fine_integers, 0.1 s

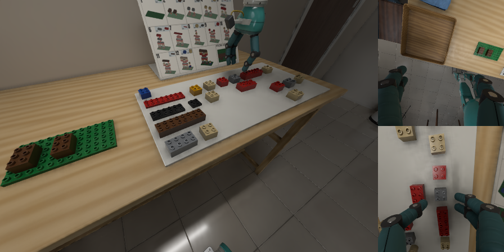R 424 -480 835, 1 1 -100, 98 -21 1, 52, tips 0 -35 146, 12 34 147, -12 34 147. L 441 400 1124, 0 0 -100, 0 -100 0, 126, tips 0 75 145, 12 -74 147, -12 -74 147. Base. Head -39 46. Camera 169 -51 999, 54 -44 -72, -63 -78 0
42419,-48040,83511,24451,19698,167,5162,0,-3481,14575,1152,3391,14650,-1152,3392,14678,44054,40000,112436,31406,10,71,12610,0,7514,14544,1151,-7404,14656,-1151,-7404,14655,0,0,0,-6794,7983

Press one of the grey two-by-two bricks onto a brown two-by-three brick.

42370,-48262,82611,24428,19695,121,5124,0,-3477,14581,1151,3403,14645,-1152,3406,14673,44081,40021,112413,31409,9,63,12610,0,7514,14544,1152,-7404,14656,-1151,-7404,14656,-1,0,1,-6772,7975
